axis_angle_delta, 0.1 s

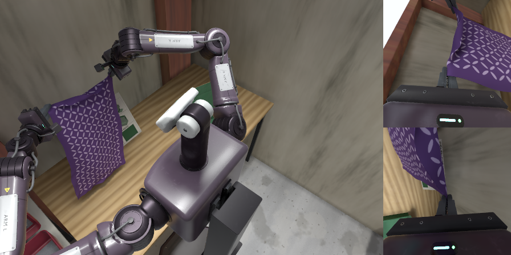R 600 -134 1416, 62 0 -79, 79 0 62, 2. L 596 145 1432, 68 -71 -19, -26 0 -97, 2. Base. Camera -177 302 2073, 40 -50 -77, -77 -64 1

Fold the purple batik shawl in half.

right position: 0.0 0.0 0.0; gripper: 0.4
left position: 0.0 0.0 0.0; rotation: -0.70 -0.71 0.02 0.1; gripper: 0.0
